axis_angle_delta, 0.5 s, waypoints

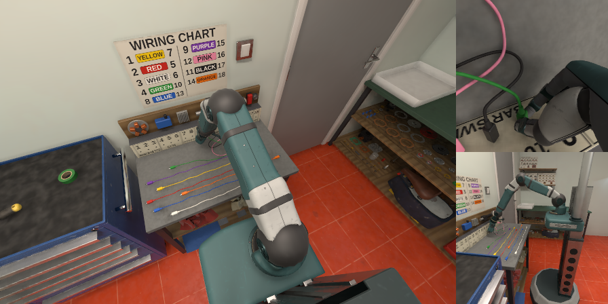R 726 42 52, 76 -44 -48, -5 70 -72, 0, tips 17 37 124, 16 59 126, 7 45 63. Base. Camera 10 150 828, 57 -19 -80, -32 -95 0

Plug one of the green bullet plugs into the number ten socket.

position: -3.5 2.8 2.7; rotation: 0.68 0.05 -0.73 13.3; gripper: 0.9; thumb: -0.1 -0.7 0.0; index: 0.0 0.5 -0.1; middle: 0.0 -0.1 0.6
